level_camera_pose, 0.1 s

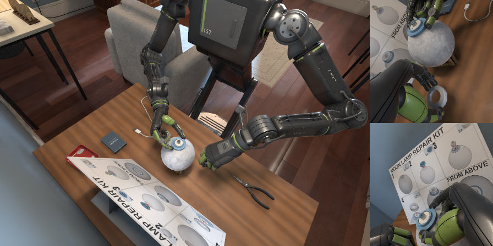R -4 554 332, 71 25 -65, -66 -6 -75, 27, tips 14 17 124, 15 74 125, 6 43 68, -10 41 61, -21 40 55. L 128 625 298, 0 100 -1, 98 0 19, 38, tips 15 -17 124, 24 -70 125, 6 -69 125, -9 -40 65, -21 -39 59. Base. Camera 699, 4 80 60, 100 -5 0
R499639333571525435434494425027t500500500i500500500m500500500r500500500l500500500 L532656324500600499598500519038t500500500i500500500m500500500r500500500l500500500 B500500500

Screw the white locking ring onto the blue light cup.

R499639333571525435434494425012t501521496i502480496m500500497r500500497l500500499 L531643325500600500599500514022t501479496i498512497m500509497r500500497l501500498
